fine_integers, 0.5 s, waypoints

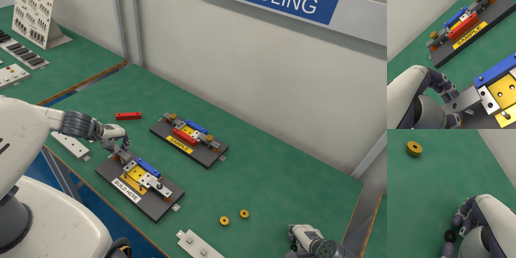R 434 -497 -1, 0 0 -100, 91 42 0, 17, tips 17 24 106, 17 69 108, 6 44 74, -10 41 66, -22 39 59. L 472 160 97, -1 -1 -100, -97 26 0, 20, tips 15 -32 124, 24 -67 125, 6 -67 125, -11 -42 56, -22 -42 51. Base. Camera -2 -305 832, 66 26 -70, 40 -92 4
43441,-49728,-76,16926,26447,-67,1692,1714,2445,10609,1730,6901,10760,616,4375,7382,-1021,4060,6573,-2174,3936,5908,47205,15980,9724,19059,-24853,56,2013,1461,-3175,12443,2398,-6667,12522,571,-6710,12510,-1052,-4239,5586,-2203,-4166,5069,0,0,0

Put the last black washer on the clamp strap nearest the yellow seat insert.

43441,-49728,-676,16945,26476,62,1700,1686,2412,10616,1726,6927,10762,617,4376,7394,-1030,4035,6529,-2135,3933,5851,47205,15980,8124,19090,-24920,-35,537,1761,-5860,11354,2191,-5199,12057,571,-5456,12026,-1073,-4262,5560,-2162,-4165,5063,2,9,1
